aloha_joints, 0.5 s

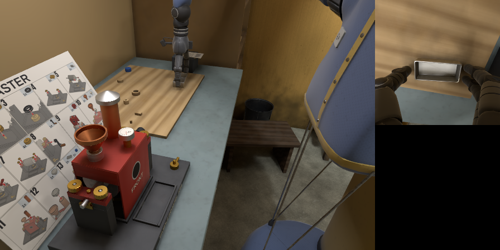R joints 120 58 -130 120 -70 6 -124, 631 -394 847, 0 -1 -100, 4 -100 1, 122, tips 0 -73 177, 15 71 178, -15 72 178. Torso joints 606. Camera 420 673 1293, 13 -83 -55, -98 -18 3
[2.088, 1.004, -2.275, 2.099, -1.226, 0.099, -2.169, 0.80, 0.000, -0.073, 0.177, 0.015, 0.071, 0.178, -0.015, 0.072, 0.178, 0.606]

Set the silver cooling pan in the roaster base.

[2.062, 1.008, -2.257, 2.097, -1.228, 0.084, -2.169, 0.78, 0.000, -0.070, 0.177, 0.015, 0.069, 0.178, -0.015, 0.069, 0.178, 0.608]
